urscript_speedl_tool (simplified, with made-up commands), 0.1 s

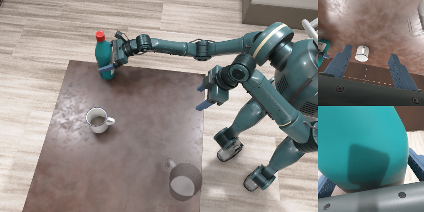R -227 1091 827, -91 40 -12, -13 0 99, 108. L 162 870 506, -42 90 5, -11 0 -99, 64. Camera 1197, 2 88 48, 100 -3 0

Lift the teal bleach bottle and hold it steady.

right: speedl(in_tool([-0.029, -0.007, 0.015, 0.00, 0.00, 0.00]), a=5)
right: rq_move(4)
left: speedl(in_tool([0.000, 0.000, 0.000, 0.00, 0.00, 0.00]), a=5)
left: rq_move(108)
